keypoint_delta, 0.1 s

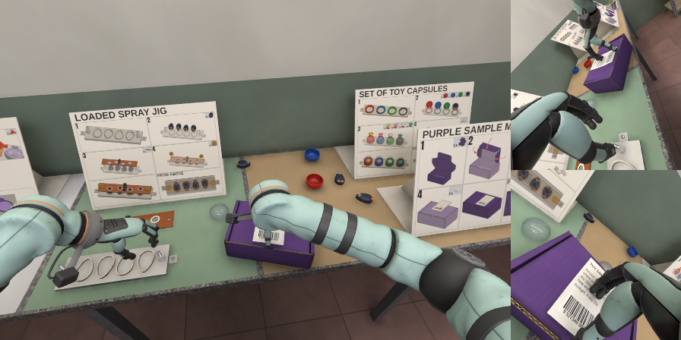R 29 518 354, -1 100 -9, 20 9 98, 58, tips 9 -8 104, 18 62 105, 3 63 105. L -250 474 271, 3 100 3, -75 4 -66, 33, tips 13 -17 105, 18 -62 105, 3 -62 105. Base. Camera 1406, -1 67 74, 100 1 0

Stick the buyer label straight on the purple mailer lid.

R501503501499500495501502503t500499501i500506501m500501501 L500500501504500502497501496t500500500i500500500m500500500 B500500500
